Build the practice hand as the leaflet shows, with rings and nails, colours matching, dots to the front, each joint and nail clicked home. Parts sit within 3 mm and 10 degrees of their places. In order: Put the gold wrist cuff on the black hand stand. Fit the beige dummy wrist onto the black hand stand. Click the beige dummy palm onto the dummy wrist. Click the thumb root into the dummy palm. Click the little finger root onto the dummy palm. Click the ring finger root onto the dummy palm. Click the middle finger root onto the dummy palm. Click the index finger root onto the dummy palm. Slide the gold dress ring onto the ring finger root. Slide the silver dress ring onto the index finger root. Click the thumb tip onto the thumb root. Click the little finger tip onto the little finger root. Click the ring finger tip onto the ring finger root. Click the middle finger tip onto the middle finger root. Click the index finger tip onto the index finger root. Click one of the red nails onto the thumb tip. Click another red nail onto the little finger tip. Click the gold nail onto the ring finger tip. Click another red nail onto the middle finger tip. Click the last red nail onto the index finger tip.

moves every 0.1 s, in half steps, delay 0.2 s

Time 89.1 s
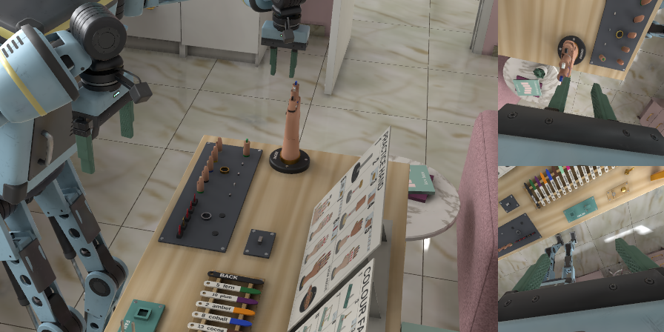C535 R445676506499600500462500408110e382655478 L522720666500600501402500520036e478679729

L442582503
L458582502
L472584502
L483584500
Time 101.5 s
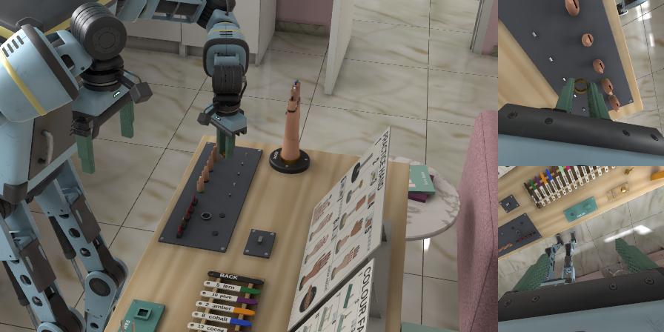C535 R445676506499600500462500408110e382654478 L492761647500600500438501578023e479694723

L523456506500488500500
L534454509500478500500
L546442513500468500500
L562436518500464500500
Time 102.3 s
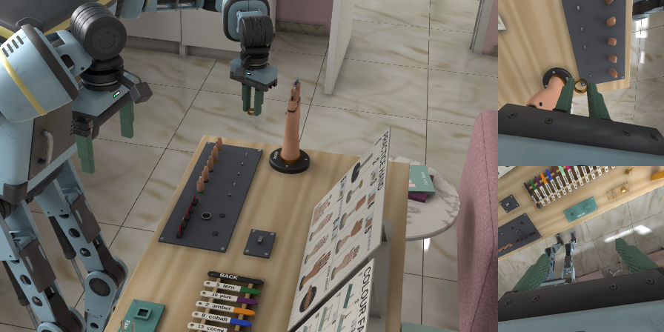C535 R445676506499600500462500408110e382654478 L511733653500600499415500553023e482683723

L570436521501468499500
L555450516500470500500
L538468511500476500500
L530492508501486499500
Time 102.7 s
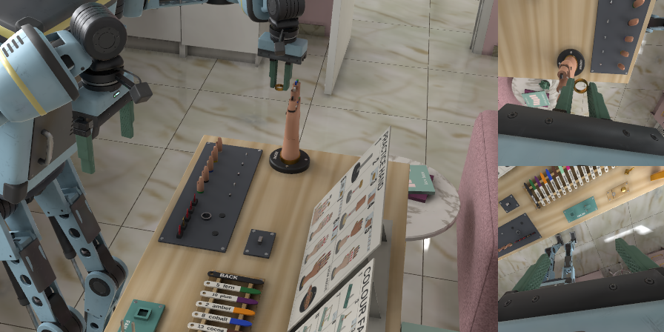C535 R445676506499600500462500408110e382654478 L527718658500600499404500529023e485679719

L523510506501494499500
L513524504
L504530501
L500520500
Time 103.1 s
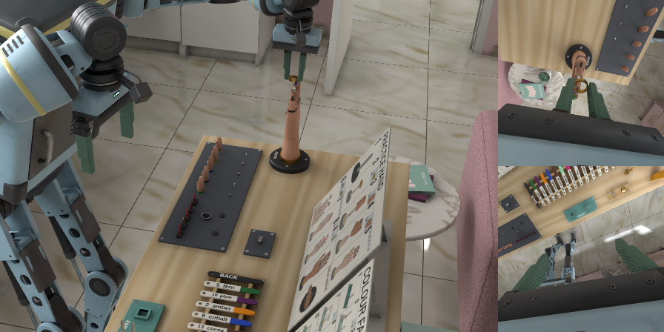C535 R445676506499600500462500408110e382654478 L533717659500600500402500520023e486679718

L500506500
hold
hold
L500508500500498500500
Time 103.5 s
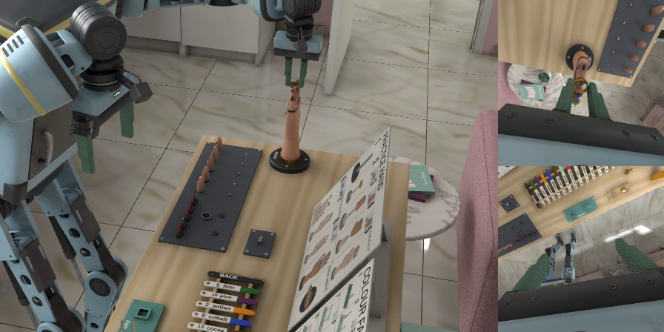C535 R445676506499600500462500408110e382654478 L533721659500600500402500520023e486680718

L501514499
L500514497
L500510497
L500510500
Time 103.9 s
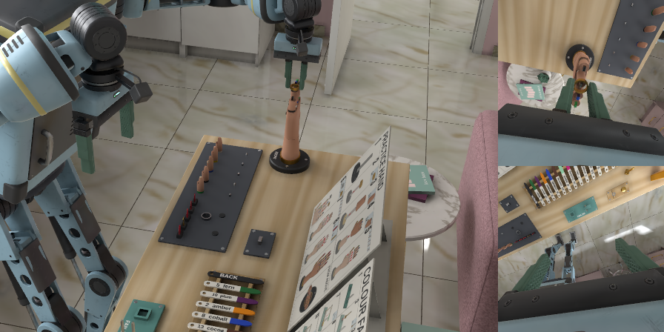C535 R445676506499600500462500408110e382654478 L534723659500600500402500520023e486681718

L500508500
L500504500
hold
hold
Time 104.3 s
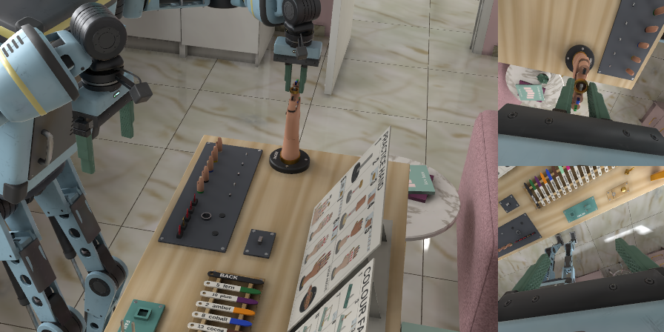C535 R445676506499600500462500408110e382654478 L534724659500600500402500520023e485682718

L500518500
L500536500
L500544500
L500538500
L500530500
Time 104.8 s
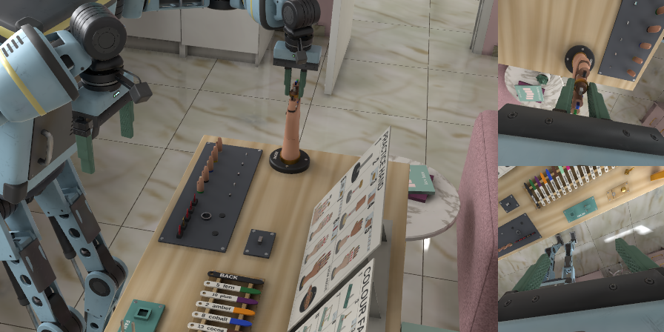C535 R445676506499600500462500408110e382654478 L534729659500600500402500520023e485684718

L500518500e499498504
L500510500
hold
hold
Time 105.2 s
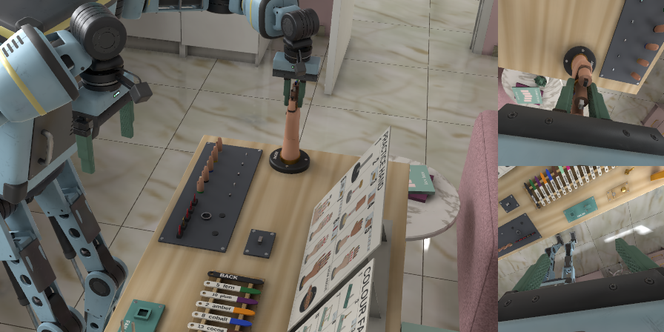C535 R445676506499600500462500408110e382655478 L534735659500600500402500520023e485684719

hold
L500502500500498500517
hold
L500502500500500500500
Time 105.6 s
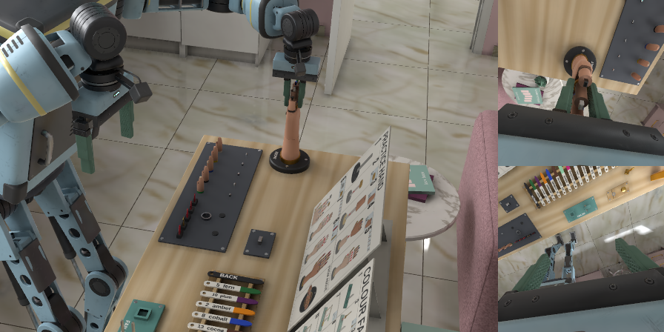C535 R445676506499600500462500408110e382655478 L534735659500600500402500519030e485684719

hold
hold
hold
L500472500
L500442500
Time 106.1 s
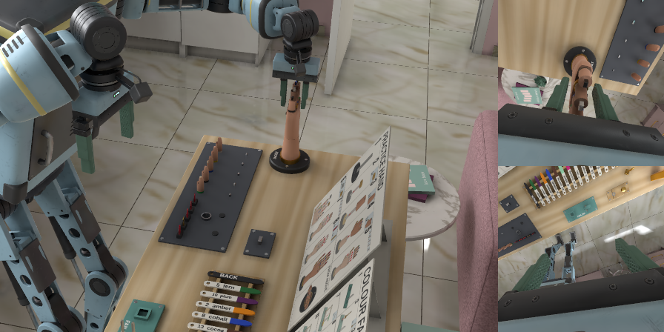C535 R445676506499600500462500408110e382655478 L534735659500600500402500519040e485684719

L494420494
L486418483
L471448464
L456494448
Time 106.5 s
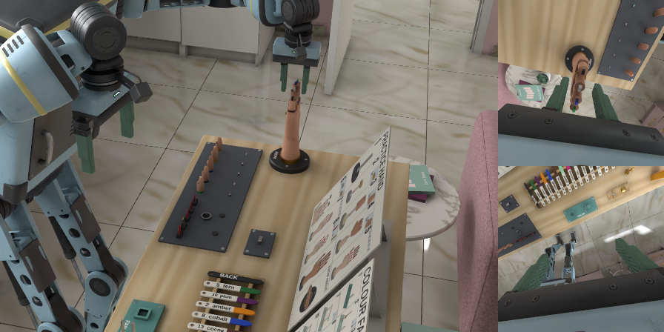C535 R445676506499600500462500408110e382654478 L532720657500600500402500519040e486680717

L449532438
L446556435500500500492
L447564437e510524473
L444566434e512528466
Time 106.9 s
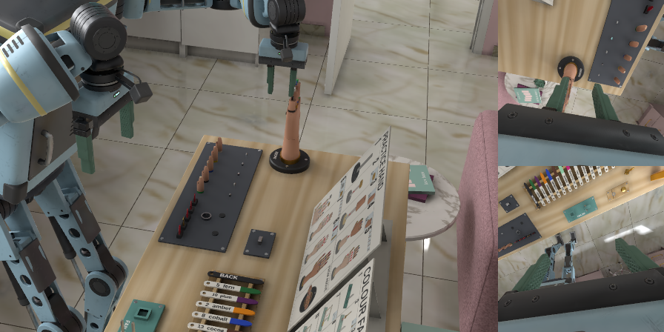C535 R445676506499600500462500408110e382655478 L522724645501600500402501519040e488683713

L446566435e513530462
L446568435
L446564435
L446564435
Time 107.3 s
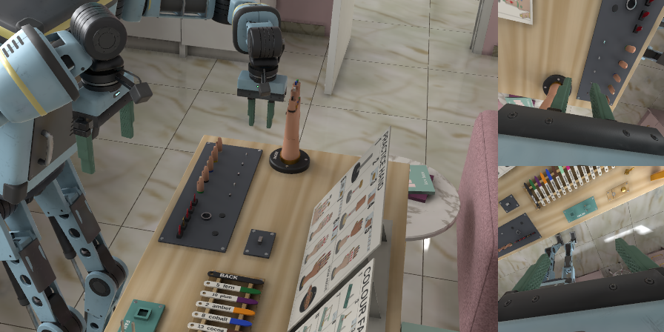C535 R445676506499600500462500408110e382655478 L510739630500600500402500519032e491690705

L446566435
L446564435
L447564437
L446566435
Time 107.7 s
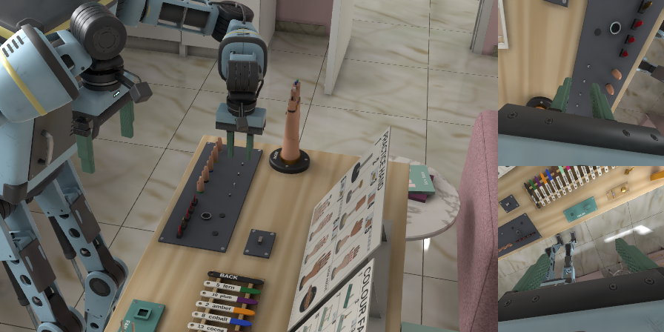C535 R445676506499600500462500408110e382655478 L498753616500600500402500519032e492699693

L446564435
L450560440
L458550448e488528447
L468536464e491518462
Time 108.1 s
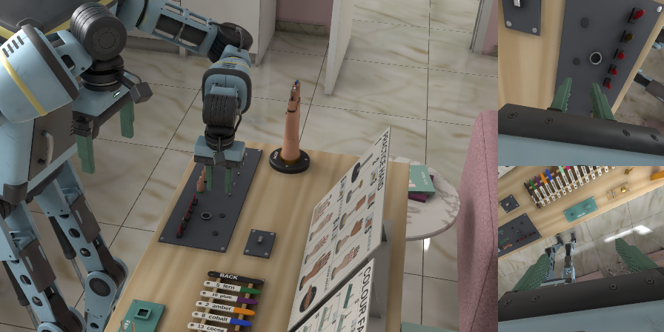C535 R445676506499600500462500408110e382655478 L486768602500600500402500519032e491709679

L483518483
hold
L501500499
hold
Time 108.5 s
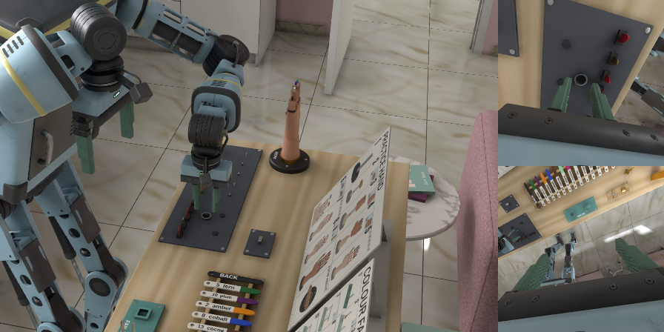C535 R445676506499600500462500408110e382655478 L482773597500600500402500519032e489711673

L500502500
L500514500
L501528499501502501500
L500528500
L500522500
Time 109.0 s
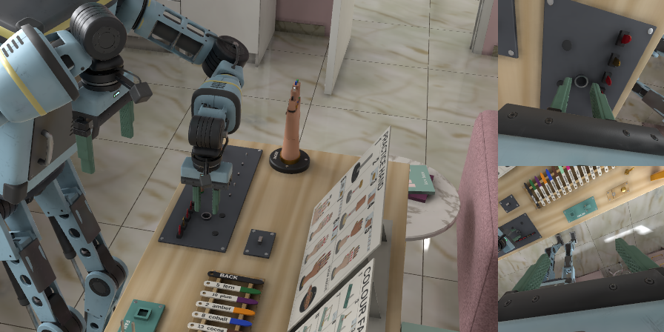C535 R445676506499600500462500408110e382655478 L482776597500600500402500520032e489713673

L500512500
hold
hold
L500500500500500500468
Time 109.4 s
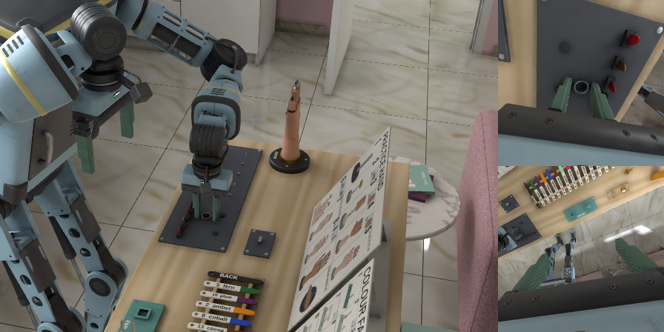C535 R445676506499600500462500408110e382654478 L482779597500600500402500520032e488714673

hold
hold
hold
hold
hold
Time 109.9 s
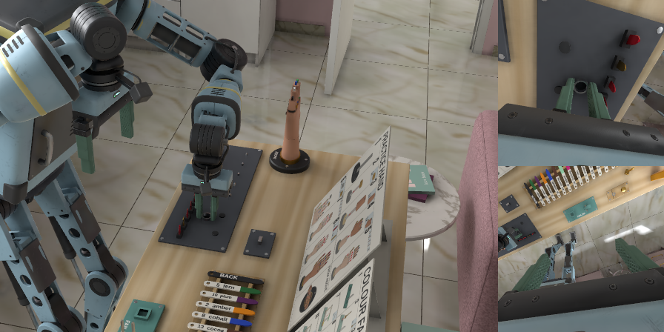C535 R445676506499600500462500408110e382654478 L482779597500600500402500520023e488714673

L503482503
L507464510
L522452529
L535448550
L546442562
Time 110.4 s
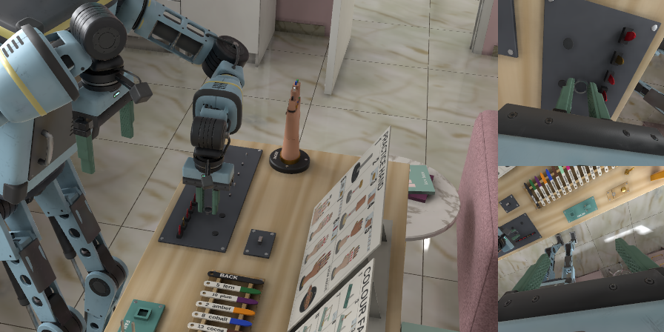C535 R445676506499600500462500408110e382654478 L484772600500600500402500520023e490711676

L548442564
L548442564
L547442566e503454564
L548440567
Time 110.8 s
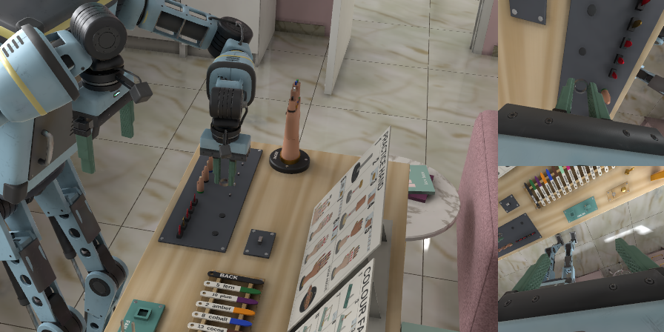C535 R445676506499600500462500408110e382655478 L494759614500600500402500520023e491703690

L550442566
L548444564
L550440566
L548442564
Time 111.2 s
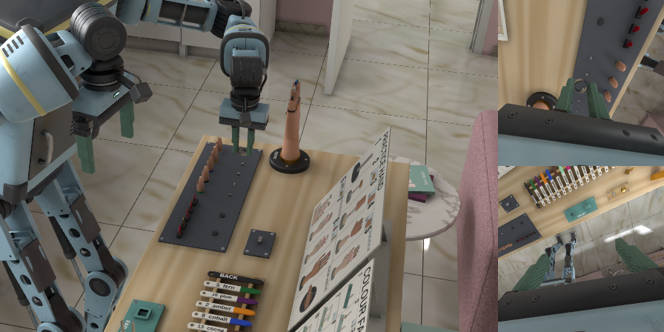C535 R445676506499600500462500408110e382655478 L505746628500600500402500520023e490693704

L548442564
L548442564
L550442566
L548442564
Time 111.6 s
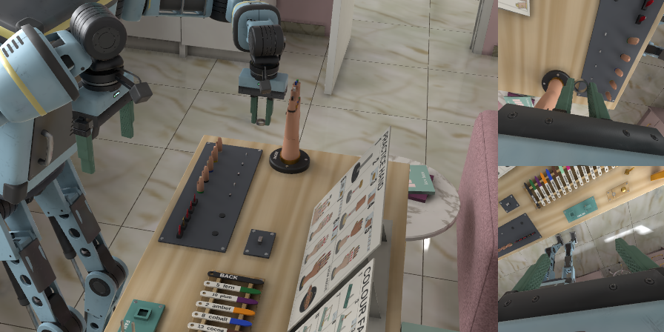C535 R445676506499600500462500408110e382655478 L516733643500600500402500520023e487686714

L550442566e488466528
L550440566
L548444564
L546452562
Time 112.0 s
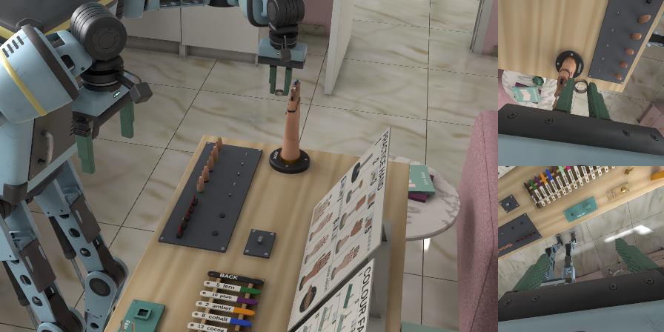C535 R445676506499600500462500408110e382655478 L526720657499600500402499520023e485679720

L542468557
L532504542
L521534524
L508544511
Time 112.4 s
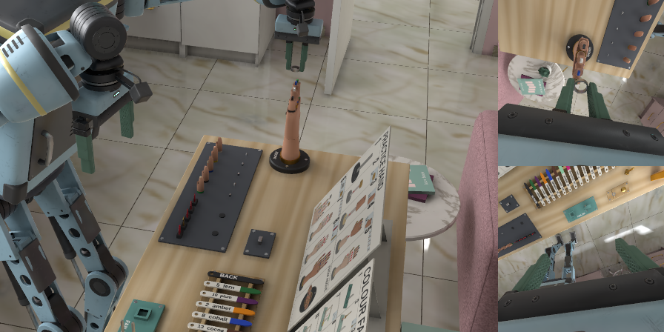C535 R445676506499600500462500408110e382655478 L535714669499600500402499520023e483677722

L501534504
L500518500
hold
hold
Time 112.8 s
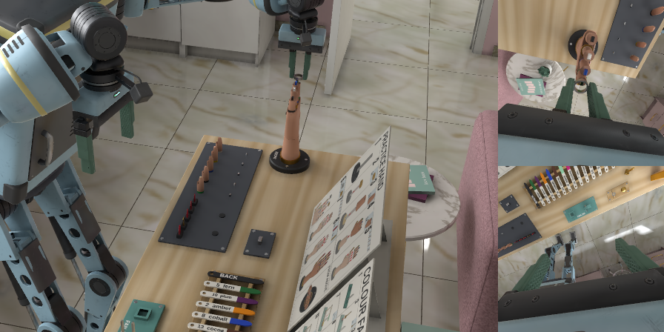C535 R445676506499600500462500408110e382655478 L536721671500600501402499520023e482679723

hold
L497510500
L497518500
L499518501
L500512500
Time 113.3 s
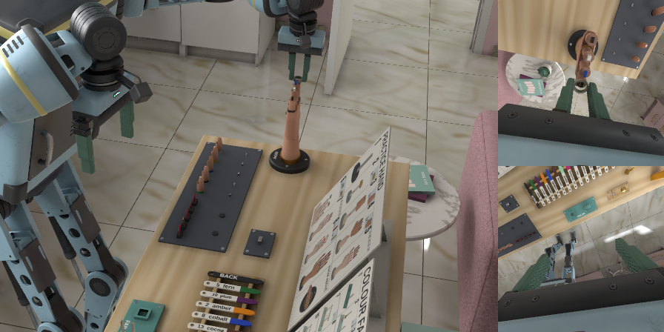C535 R445676506499600500462500408110e382655478 L536723671500600500402500520023e482680724

L500506500
hold
hold
L500518500
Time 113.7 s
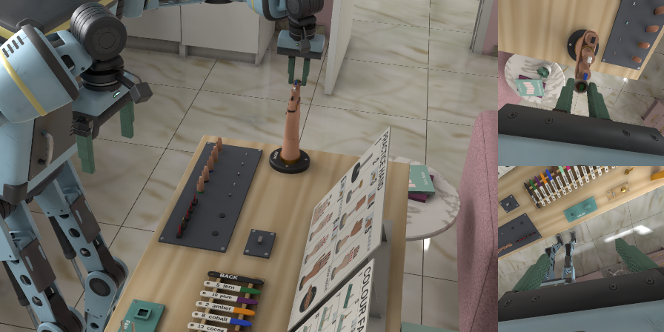C535 R445676506499600500462500408110e382655478 L536725671500600501402500520023e482681724

L500536500
L500542500
L500536500
L499526499
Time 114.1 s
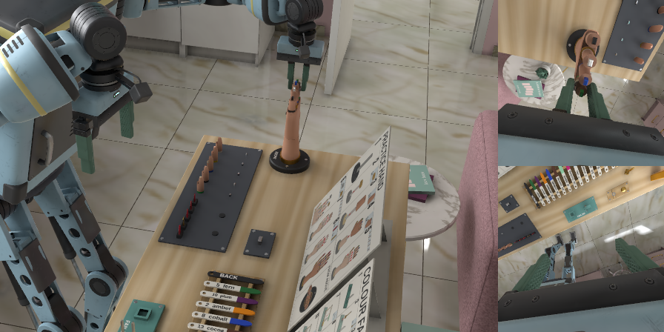C535 R445676506499600500462500408110e382655478 L536731671500600501402499520023e481683724

L500518500
L500520500
L500514500499500501500
hold
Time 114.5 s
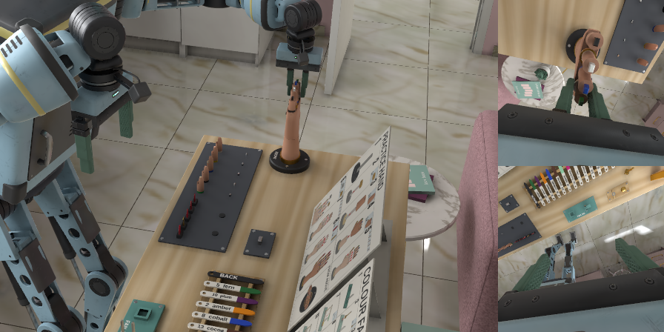C535 R445676506499600500462500408110e382655478 L536735671500600501402500520023e481684724

hold
L500502500500500500517
hold
hold
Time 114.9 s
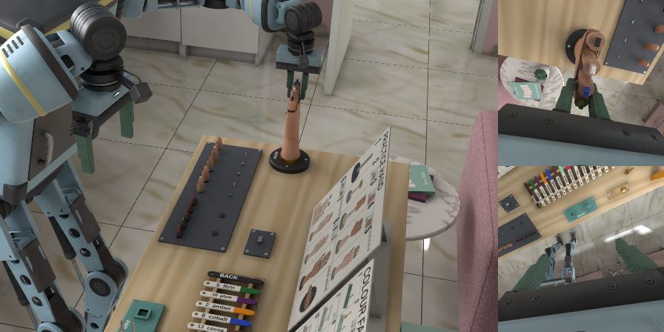C535 R445676506499600500462500408110e382655478 L536735671500600500402500520025e481684724

hold
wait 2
L500474500e501484499
L500448500
L496424499
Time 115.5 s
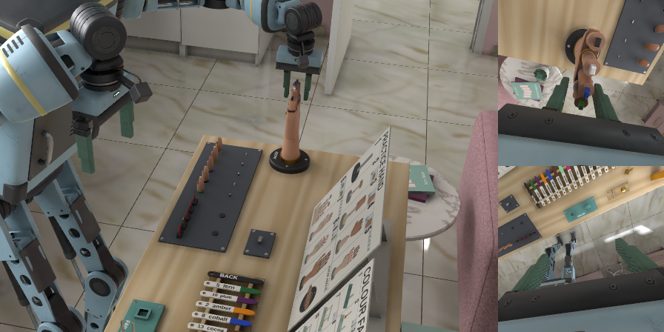C535 R445676506499600500462500408110e382655478 L536735671499600500402499520040e481683724

L485422496
L463438491
L442474489
L427510485
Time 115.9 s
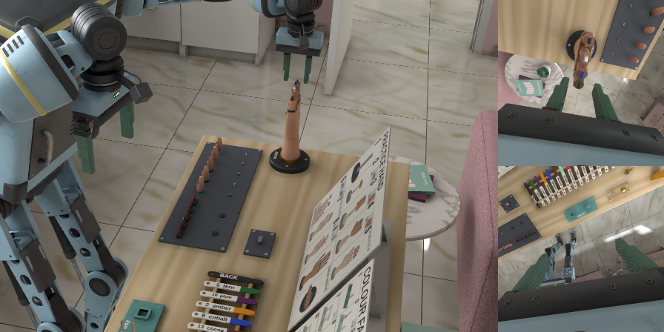C535 R445676506499600500462500408110e382654478 L534719670500600500402500520040e481678725

L420538483500500500495
L417554480
L420554480
L418554482
